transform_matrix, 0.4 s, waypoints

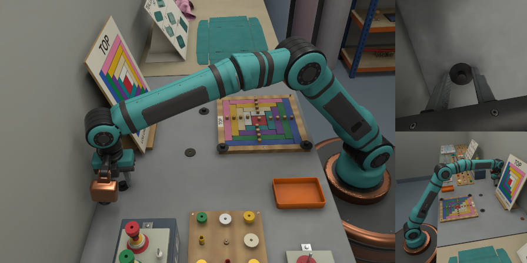R 936 299 16, 0 -1 -100, -100 -8 0, 35. Camera 638 907 767, 7 -74 -67, -100 -3 -6
matrix: 0.085 -0.996 0.001 0.936 -0.996 -0.085 -0.006 0.299 0.006 -0.001 -1.000 0.016; gripper: 0.035

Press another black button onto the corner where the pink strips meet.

matrix: 0.085 -0.996 0.004 0.936 -0.996 -0.085 0.000 0.299 0.000 -0.004 -1.000 0.015; gripper: 0.004
